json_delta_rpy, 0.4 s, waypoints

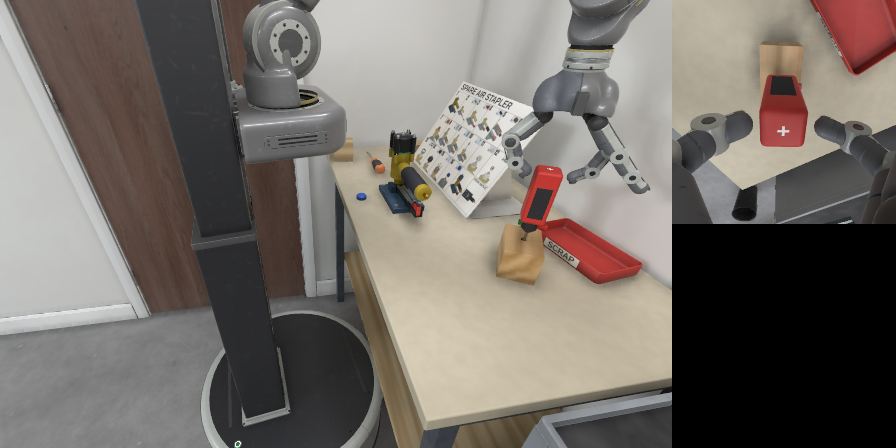R 489 -251 1036, 2 -2 -100, 77 -64 3, 56, tips 0 -41 164, 30 122 159, 0 38 166, -30 123 159. Base. Camera -32 -681 1295, 22 81 -54, 96 -28 -1

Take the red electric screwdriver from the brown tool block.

{"arm": {"position": {"x": 0.6, "y": -0.1, "z": -42.7}, "rotation": {"roll": -0.1, "pitch": -0.2, "yaw": 0.0}, "thumb": {"thumb_x": 0.0, "thumb_y": 0.1, "thumb_z": 0.5}, "index": {"index_x": 0.0, "index_y": 3.9, "index_z": -3.9}, "middle": {"middle_x": 0.0, "middle_y": 0.3, "middle_z": 0.1}, "ring": {"ring_x": 0.0, "ring_y": 2.5, "ring_z": -2.4}}}
